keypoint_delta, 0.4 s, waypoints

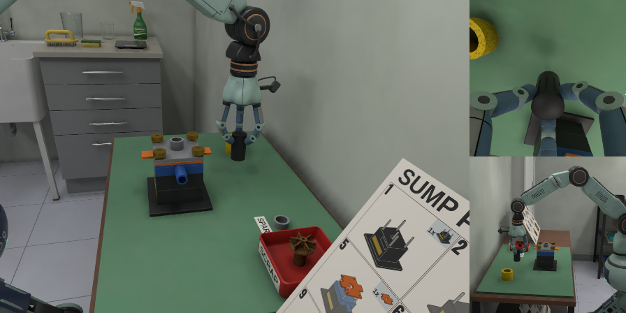R 29 318 746, 0 100 1, -1 1 -100, 29, tips 0 -23 146, 20 11 145, -18 12 146. Base. Camera 435, 3 45 90, 100 -6 0

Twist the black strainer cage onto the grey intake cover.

R435419453490500482508500515t500528484i466482476m532479476
